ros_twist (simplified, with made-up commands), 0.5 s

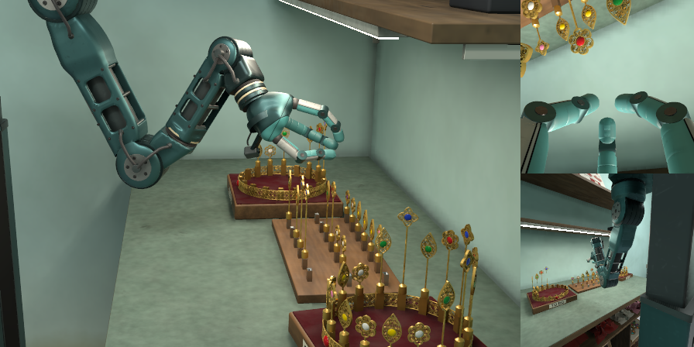R 557 -140 219, 89 -14 -43, 42 62 67, 20, tips 0 -19 153, 16 9 152, -16 9 152. Base. Camera 305 -1393 534, 10 95 -28, 100 -9 1

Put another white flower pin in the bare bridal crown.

twist: {linear: {x: 0.016, y: -0.090, z: -0.042}, angular: {x: -0.38, y: 0.59, z: 0.17}}
gripper: {position: 0.020}
thumb: {thumb_x: 0.000, thumb_y: 0.000, thumb_z: 0.000}
index: {index_x: 0.000, index_y: 0.000, index_z: 0.000}
middle: {middle_x: 0.000, middle_y: 0.000, middle_z: 0.000}
cmd_vel: {linear: {x: 0.000, y: 0.000}, angular: {z: 0.000}}
